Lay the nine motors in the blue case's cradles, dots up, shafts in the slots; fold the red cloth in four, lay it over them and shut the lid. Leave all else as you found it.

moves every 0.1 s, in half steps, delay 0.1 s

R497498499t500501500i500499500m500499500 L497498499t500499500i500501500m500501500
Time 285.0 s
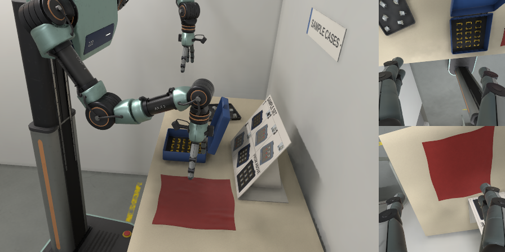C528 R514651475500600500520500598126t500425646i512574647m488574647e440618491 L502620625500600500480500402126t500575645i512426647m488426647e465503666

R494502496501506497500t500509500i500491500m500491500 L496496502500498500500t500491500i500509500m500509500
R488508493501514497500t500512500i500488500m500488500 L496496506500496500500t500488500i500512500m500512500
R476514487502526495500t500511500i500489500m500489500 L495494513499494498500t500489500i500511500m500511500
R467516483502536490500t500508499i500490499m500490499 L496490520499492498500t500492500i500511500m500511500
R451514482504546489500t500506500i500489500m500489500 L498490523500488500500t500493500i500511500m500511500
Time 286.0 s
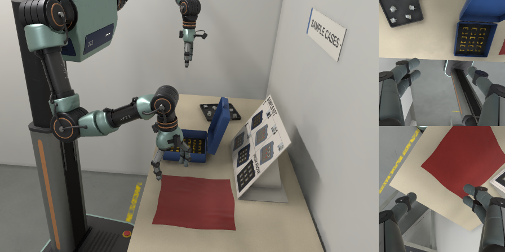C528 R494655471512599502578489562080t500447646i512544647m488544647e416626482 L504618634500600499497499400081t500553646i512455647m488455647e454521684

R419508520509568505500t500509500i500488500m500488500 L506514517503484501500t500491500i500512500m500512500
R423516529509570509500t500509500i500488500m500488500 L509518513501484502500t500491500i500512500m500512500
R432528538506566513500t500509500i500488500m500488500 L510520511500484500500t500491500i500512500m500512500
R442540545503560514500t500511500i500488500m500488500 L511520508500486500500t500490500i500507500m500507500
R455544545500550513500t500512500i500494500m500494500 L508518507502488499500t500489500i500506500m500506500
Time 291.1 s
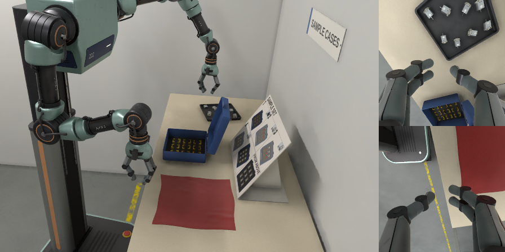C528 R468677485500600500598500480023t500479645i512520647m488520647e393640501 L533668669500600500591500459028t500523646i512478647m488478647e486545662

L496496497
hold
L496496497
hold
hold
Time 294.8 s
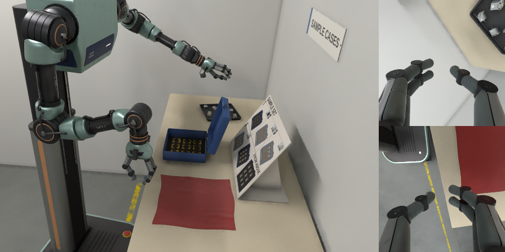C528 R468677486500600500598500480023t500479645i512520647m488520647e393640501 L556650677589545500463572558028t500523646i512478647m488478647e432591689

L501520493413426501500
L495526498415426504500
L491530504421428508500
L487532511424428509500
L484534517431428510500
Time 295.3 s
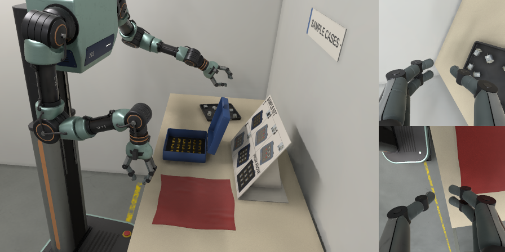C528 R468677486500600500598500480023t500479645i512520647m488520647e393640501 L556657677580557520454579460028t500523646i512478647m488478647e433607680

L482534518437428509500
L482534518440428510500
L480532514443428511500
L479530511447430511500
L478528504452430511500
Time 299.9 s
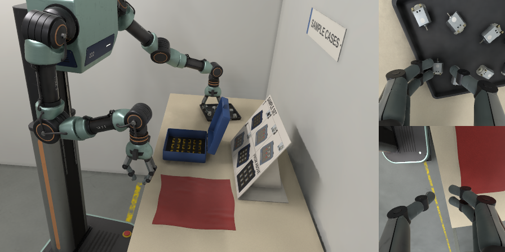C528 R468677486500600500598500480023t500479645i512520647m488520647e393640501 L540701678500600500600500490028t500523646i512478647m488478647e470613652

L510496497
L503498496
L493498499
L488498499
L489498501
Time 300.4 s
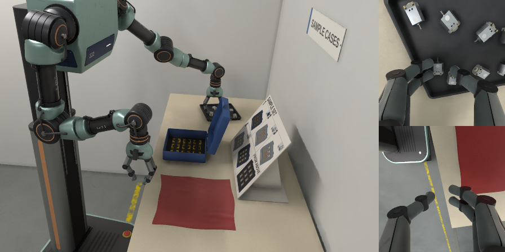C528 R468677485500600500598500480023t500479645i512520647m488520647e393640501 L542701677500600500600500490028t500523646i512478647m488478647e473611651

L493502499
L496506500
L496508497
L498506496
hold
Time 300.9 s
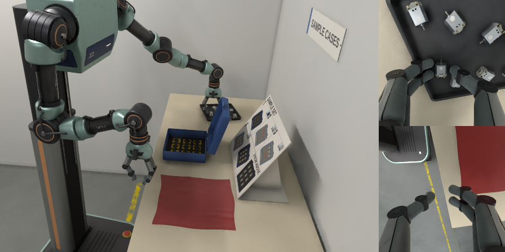C528 R468677486500600500598500480023t500479645i512520647m488520647e393640501 L540703678500600500600500490028t500523646i512478647m488478647e472612651

L497498499
hold
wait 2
Lt500495500i500505500m500505500
Lt500494500
Lt500494500i500505500m500505500
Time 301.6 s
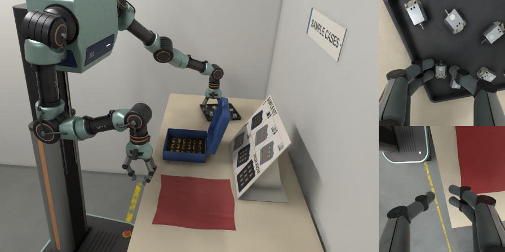C528 R468677486500600500598500480023t500479645i512520647m488520647e393640501 L541703677500600500600500490024t500521646i512480647m488480647e473612650

Lt500494500i500506500m500506500
Lt500499500i500501500m500501500
Lt500496498i500503499m500503499
Lt500492496i500505497m500505497
hold
Li500506498m500506498
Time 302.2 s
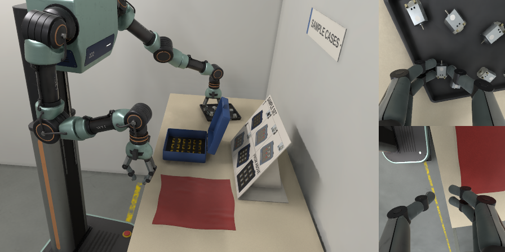C528 R468677486500600500598500480023t500479645i512520647m488520647e393640501 L541703678500600500600500490017t500517646i512483647m488483647e473612650

Lt500493498
L497494499
L497482499
L497466499500502500500
L495454494500512500500
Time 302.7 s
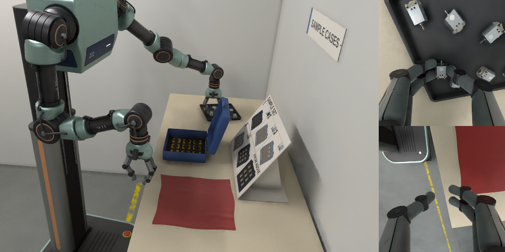C528 R468677485500600500598500480023t500479645i512520647m488520647e393640501 L541702677500600500600500490017t500516646i512483647m488483647e472612651

L492450484498526501500
L487458473498542501500
L486466467500554500500
L484476463500560500500
L484480463499562498500
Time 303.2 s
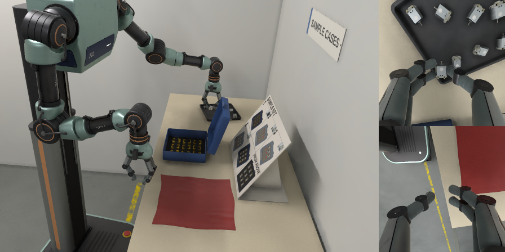C528 R468677486500600500598500480023t500479645i512520647m488520647e393640501 L539692673500600500593500463017t500516646i512483647m488483647e463616656

L484484463499562498500
L484486463500562500500
L484490463500562500500
L484492463500564500500
L486492462500564500500
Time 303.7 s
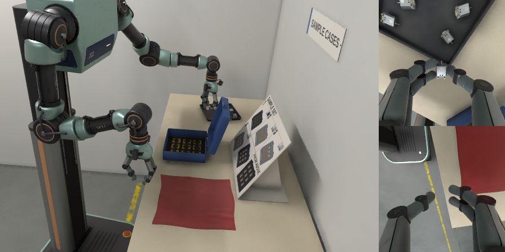C528 R468677486500600500598500480023t500479645i512520647m488520647e393640501 L535688664501600500558500419017t500516646i512483647m488483647e456620657

L484492463500562500500
L484492463498564501500
L484492463498564501500
L486494462500562500500
L485494461500564500500
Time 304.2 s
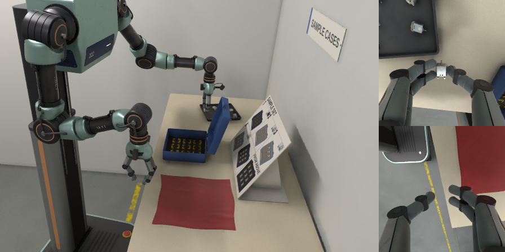C528 R468677485500600500598500480023t500479645i512520647m488520647e393640501 L532687654500600499503499400017t500516646i512483647m488483647e452623656

L484494463500562500500
L484494463500564500500
L486496462500564500500
L486496462500564500500
L486496462499562498500
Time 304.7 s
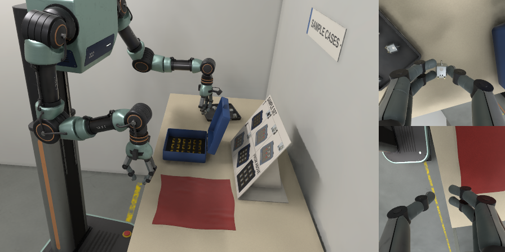C528 R468677485500600500598500480023t500479645i512520647m488520647e393640501 L528686644500600500447500415017t500516646i512483647m488483647e449626652

L483494461499564498500
L483494461500564500500
L486496462500564500500
L487496464500562500500
L486496462500562500500
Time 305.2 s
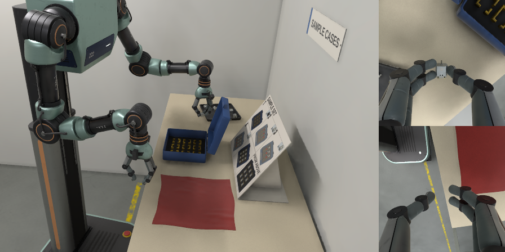C528 R468677485500600500598500480023t500479645i512520647m488520647e393640501 L525686634500600499409500458017t500516646i512483647m488483647e446630647

L485496461502564499500
L486496462502564499500
L488498462500564500500
L490498462500564500500
L490498462500564500500
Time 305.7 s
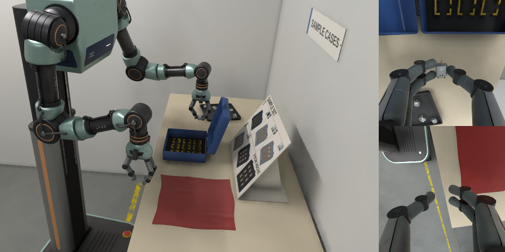C528 R468677485500600500598500480023t500479645i512520647m488520647e393640501 L522685624500600500401500515017t500516646i512483647m488483647e444633640

L490498462499562498500
L491500460499564498500
L494502461500564500500
L496502460500564500500
L496504460500564500500
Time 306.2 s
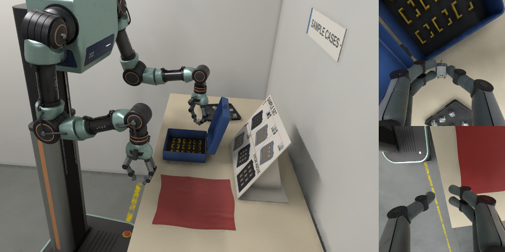C528 R468677485500600500598500480023t500479645i512520647m488520647e393640501 L520686614500600499426501567017t500516646i512483647m488483647e442636631

L496506460502564499500
L497508459502564499500
L498512461500562500500
L499516462500558500500
L500522469500548500500
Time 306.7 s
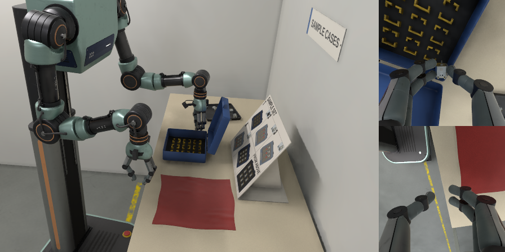C528 R468677485500600500598500480023t500479645i512520647m488520647e393640501 L520688604500600500474500597017t500516646i512483647m488483647e442638620

L499524476499538498500
L499528485499524498500
L499526494500512500500
L499516498
hold
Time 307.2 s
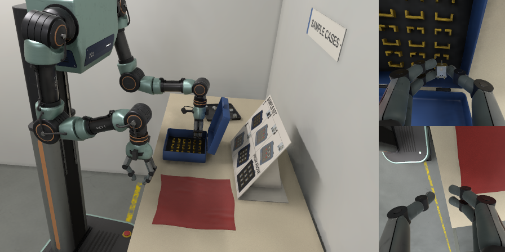C528 R468677485500600500598500480023t500479645i512520647m488520647e393640501 L520695598500600500504500600017t500516646i512483647m488483647e442638614

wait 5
L498498501
hold
hold
L496512500500506500500
L496524500500510500500
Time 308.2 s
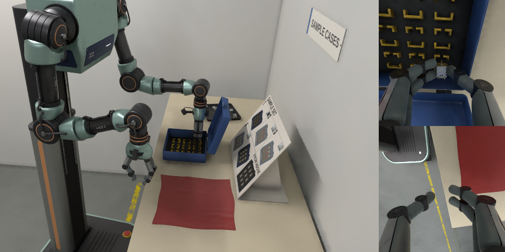C528 R468677485500600500598500480023t500479645i512520647m488520647e393640501 L520696598500600499504501600017t500516646i512483647m488483647e442638614

L496524500
L497516499
L497510499
L498508501
hold
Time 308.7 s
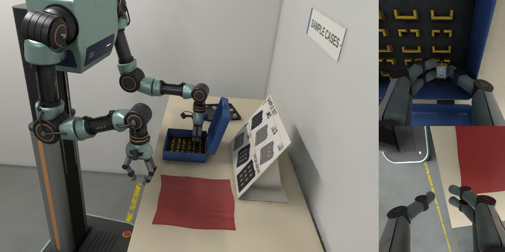C528 R468677485500600500598500480023t500479645i512520647m488520647e393640501 L519701598499600499508501600017t500516646i512483647m488483647e442638614

hold
hold
Lt500497499i500503499m500503499
Lt500501500i500501500m500501500
Lt500502500i500499500m500498500
Lt500503500i500497500m500497500
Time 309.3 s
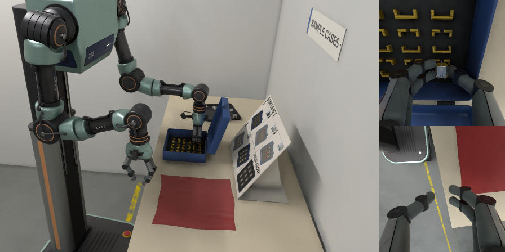C528 R468677485500600500598500480023t500479645i512520647m488520647e393640501 L519702598500600499508501600018t500518646i512482647m488482647e442638614

Lt500503500i500496500m500496500
Lt500504500i500495500m500496500
Li500495500m500497500
hold
Li500501500
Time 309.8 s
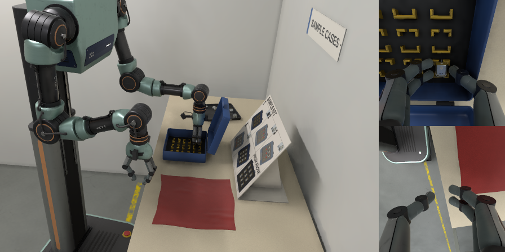C528 R468677485500600500598500480023t500479645i512520647m488520647e393640501 L519702598500600500508501600027t500521646i512477646m488478647e442638614

hold
L498490501
L498478501
L498462505499496498500t500502500
L494448514500486500500t500501500
L490448529500472500500
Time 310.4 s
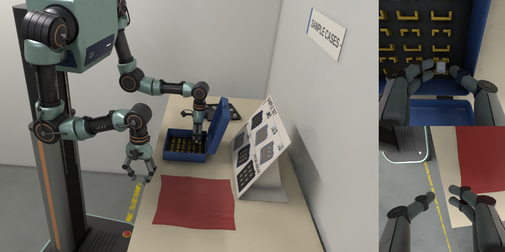C528 R468677485500600500598500480023t500479645i512520647m488520647e393640501 L519698599500600499507501600028t500523646i512478646m488477647e441638615

L486460547500458500500
L483472560500446500500
L483480564500442500500
L482486567501440502500
L481490570501440502500
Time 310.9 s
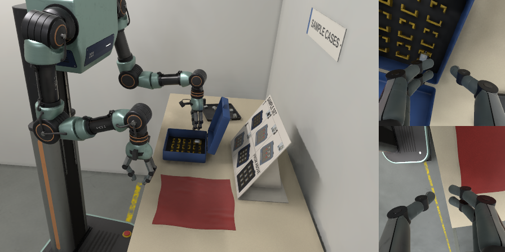C528 R468677485500600500598500480023t500479645i512520647m488520647e393640501 L516688611501600500469500595029t500523646i512478646m488477647e438638627

L482494571500440500500
L481496570500440500500
L483494569500442500500
L484494562500448500500
L485496550500456500500
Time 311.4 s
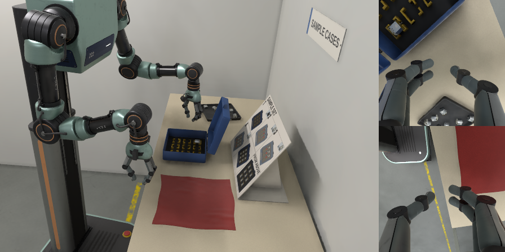C528 R468677485500600500598500480023t500479645i512520647m488520647e393640501 L512687629500600500424500565029t500523646i512478646m488477647e434632648

L488496539500466500500
L491498527500476500500
hold
hold
hold
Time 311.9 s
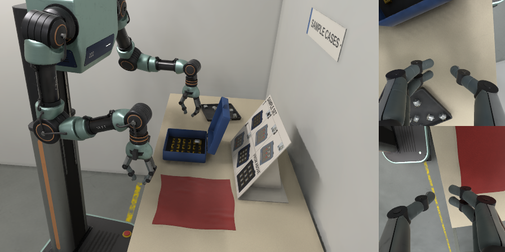C528 R468677486500600500598500480023t500479645i512520647m488520647e393640501 L509687638500600500409500542029t500523646i512478646m488477647e432627658

hold
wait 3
B499502498
B495507491
B489515480
B483524470
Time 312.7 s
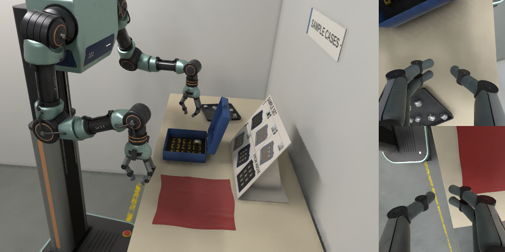C528 R466678486500600500598501479023t500479645i512520647m488520647e392640502 L510687638500600501410500544029t500523646i512478646m488477647e433627659

B477532460
B473540451
B469546443
B467550437
B464554432
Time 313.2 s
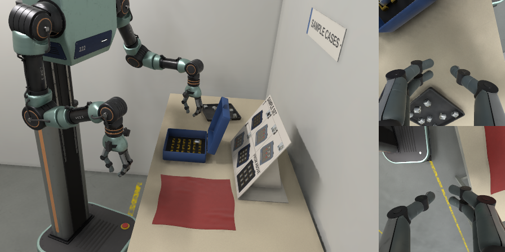C528 R443677497500600500593500462023t500479645i512520647m488520647e375640523 L513686639500600500419500559029t500523646i512478646m488477647e440627672

B463557430
B461559427
B462559427
B463557429
B465555432
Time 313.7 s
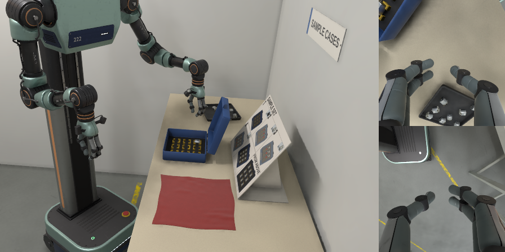C528 R414677521500600500580500439023t500479645i512520647m488520647e355640563 L518686640500600500437500578029t500523646i512478646m488477647e456627690

B467551436
B469546442
B472540449
B476534456
B482527466
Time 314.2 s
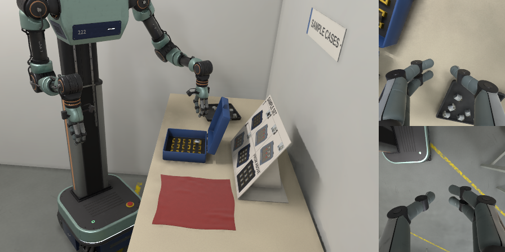C528 R395677546500600500565500424023t500479645i512520647m488520647e346640601 L523687640500600500456500590029t500523646i512478646m488477647e473627702

B487519476
B492511486
hold
hold
hold
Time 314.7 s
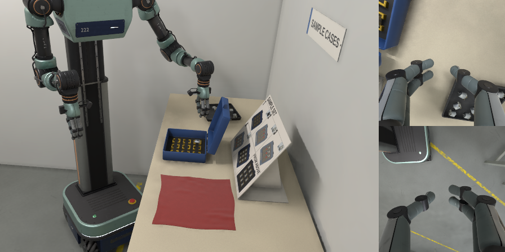C528 R391677554500600500560500420023t500479645i512520647m488520647e345640615 L524687639500600500461500592029t500523646i512478646m488477647e480627705

hold
hold
hold
hold
hold
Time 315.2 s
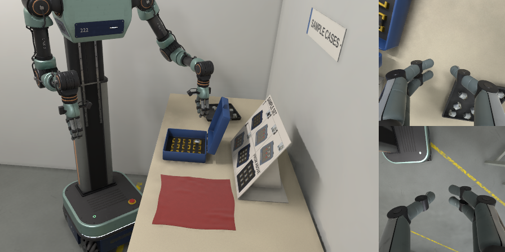C528 R391677553500600500560500420023t500479645i512520647m488520647e345640615 L524687639500600500461500592029t500523646i512478646m488477647e480627705

hold
L506498513500488500500
L517498525500476500500
L528498539500466500500
L534498546500458500500
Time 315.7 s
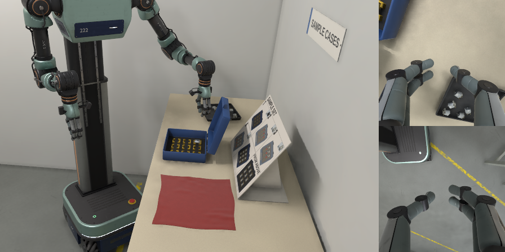C528 R391677553500600500560500420023t500479645i512520647m488520647e345640615 L526687642500600500451500587029t500523646i512478646m488477647e482625708

L538498555500450500500
L544498561499444498500
L545500565499440498500
L545502563500440500500
L544506561500442500500
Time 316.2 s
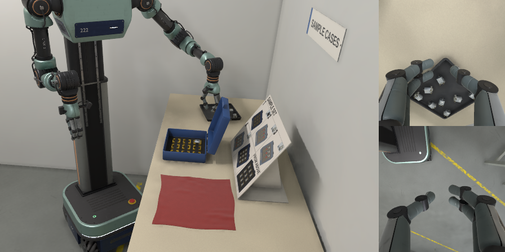C528 R391677553500600500560500420023t500479645i512520647m488520647e345640615 L538687657500600500416500554029t500523646i512478646m488477647e490613719

L539512556500448500500
L533522548500456500500
L523530538500466500500
L511532521499482498500
L502526508499494498500
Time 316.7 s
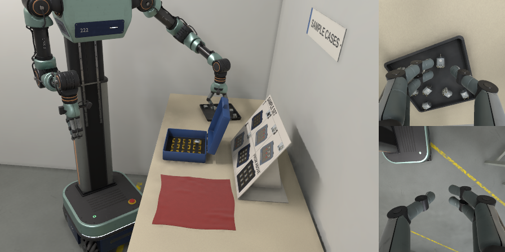C528 R391677553500600500560500420023t500479645i512520647m488520647e345640615 L547693670499600500401499517029t500523646i512478646m488477647e494607722

L499514503
hold
hold
hold
L498508501
L500520500
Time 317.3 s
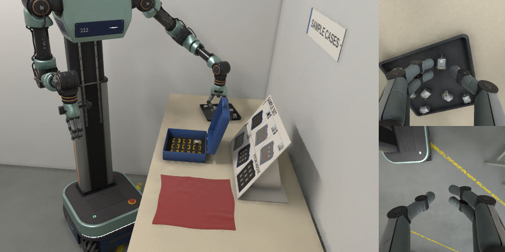C528 R391677553500600500560500420023t500479645i512520647m488520647e345640615 L547696670500600500401500516029t500523646i512478646m488477647e492610721

L499526498500498500500
L499526498
L499520498
L497514499
hold
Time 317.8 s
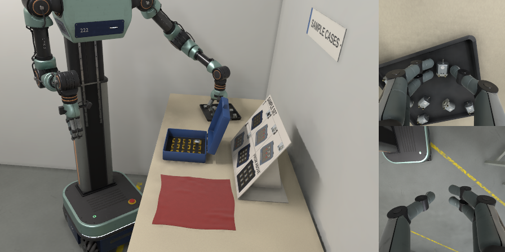C528 R391677553500600500560500420023t500479645i512520647m488520647e345640615 L548703670500600500401500515029t500523646i512478646m488477647e490615717

hold
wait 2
Lt500495500i500504500m500504500
Lt500494500m500505500
Li500505500m500505500
Lt500494500i500505500m500505500
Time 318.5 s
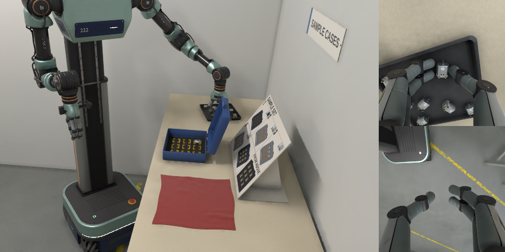C528 R391677553500600500560500420023t500479645i512520647m488520647e345640615 L548703670500600500401500515023t500520646i512481646m488480647e490615716

Lt500497500i500505500m500505500
L496498502t500498499i500501499m500502499
Lt500495497i500503498m500504498
Lt500492497i500504498m500505498
hold
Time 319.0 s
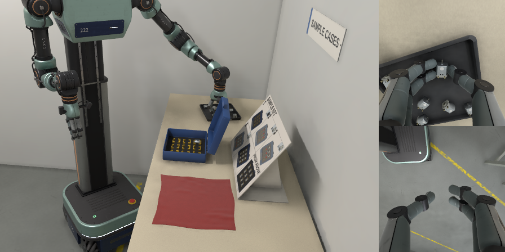C528 R391677553500600500560500420023t500479645i512520647m488520647e345640615 L548703670500600500401500515018t500517645i512483646m488483647e490615716

Li500505499
L497494499
L498482501
L497468499
L493452490502506499500
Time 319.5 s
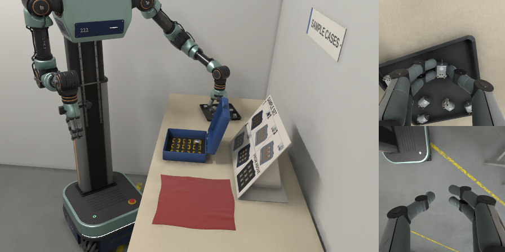C528 R391677553500600500560500420023t500479645i512520647m488520647e345640615 L548701670500600500401500515017t500517646i512483647m488483647e490614717

L483442475500514500500
L469444451500528500500
L455454427500542500500
L446466409500550500500
L441476400500556500500
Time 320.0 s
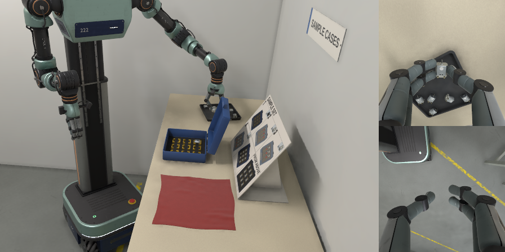C528 R391677553500600500560500420023t500479645i512520647m488520647e345640615 L541689658500600500408500538017t500517646i512483647m488483647e492612719

L442484397500556500500
L441488395499556498500
L445490398499556498500
L447492393502556499500
L459494391502554499500
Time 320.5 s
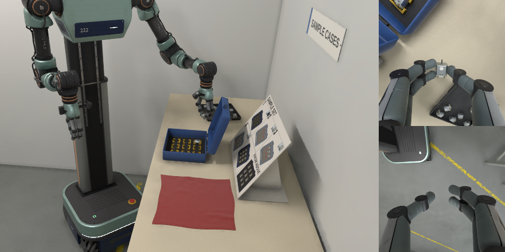C528 R391677553500600500560500420023t500479645i512520647m488520647e345640615 L526686631501600499438501579017t500517646i512483647m488483647e480629698

L468498386500554500500
L479502385500552500500
L483508385500552500500
L489514392500548500500
L494520402500542500500
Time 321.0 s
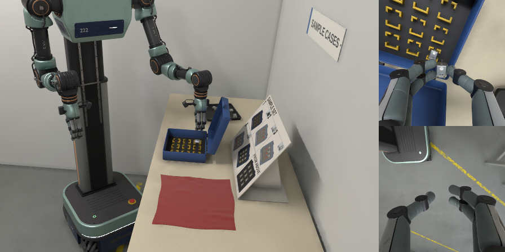C528 R391677553500600500560500420023t500479645i512520647m488520647e345640615 L520687601500600500481500598017t500517646i512483647m488483647e471634666

L496528424500534500500
L497536448499524498500
L497536472499512498500
L499528489
L500516500
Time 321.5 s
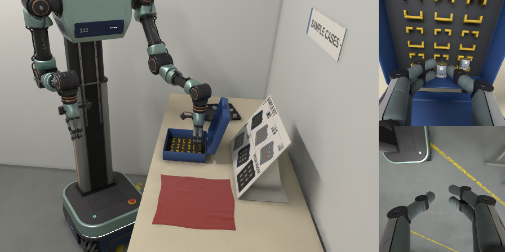C528 R391677553500600500560500420023t500479645i512520647m488520647e345640615 L519696585500600501504499600017t500517646i512483647m488483647e471628648

hold
hold
hold
L498498501500502500500
hold
L498500501
